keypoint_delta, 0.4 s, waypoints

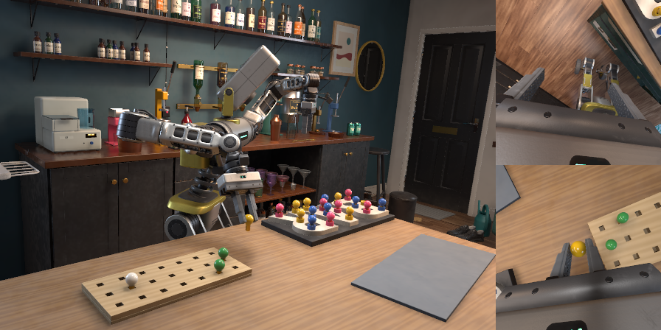R 22 350 1025, 29 82 -50, -86 -1 -51, 25. L 266 190 1772, 0 100 0, -31 0 -95, 110. Base. Camera 473, 1 20 98, 100 -6 0

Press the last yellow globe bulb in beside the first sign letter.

R590501602517499527546499521 L500500500
